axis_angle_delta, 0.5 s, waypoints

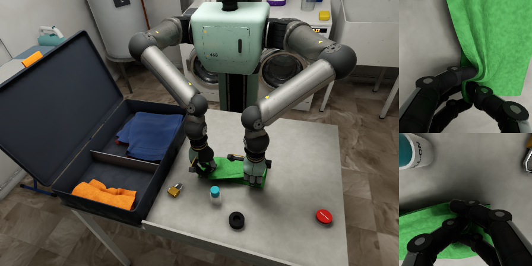R 567 22 58, 0 5 -100, 4 -100 -5, 0, tips 0 -5 144, 23 -10 141, 0 13 149, -23 -7 141. L 549 210 57, -11 0 -99, -99 3 11, 2, tips 0 9 144, 23 4 144, 0 -11 147, -23 4 143. Base. Camera 1106 271 853, -65 -30 -70, -32 94 -10

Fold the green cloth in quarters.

right position: -2.8 -0.4 2.6; rotation: -0.09 -0.01 -1.00 1.5; gripper: 0.0; thumb: 0.0 2.2 -1.4; index: 0.0 -0.1 -0.1; middle: 0.0 -2.3 -0.9; ring: 0.0 -0.2 -0.1
left position: -2.9 0.1 2.4; rotation: -0.01 -0.80 -0.60 2.6; gripper: 0.0; thumb: 0.0 -2.2 -1.3; index: 0.0 0.7 -0.4; middle: 0.0 1.6 -0.7; ring: 0.0 0.5 -0.3
base: 0.0 0.0 0.0
